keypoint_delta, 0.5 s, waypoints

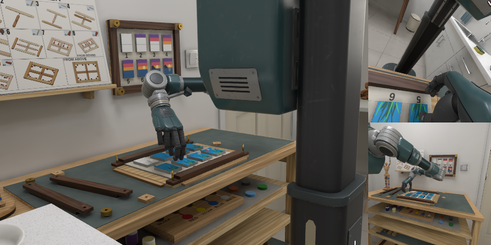R -38 277 955, 2 100 -1, 38 -2 -93, 38, tips 15 20 125, 24 73 126, 6 73 125, -10 40 66, -22 39 59. Base. Camera 357, -1 19 98, 100 4 0

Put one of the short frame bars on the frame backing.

R347501445529499500462500503t500500500i500500500m500500500r500500499l500500499 B500500500
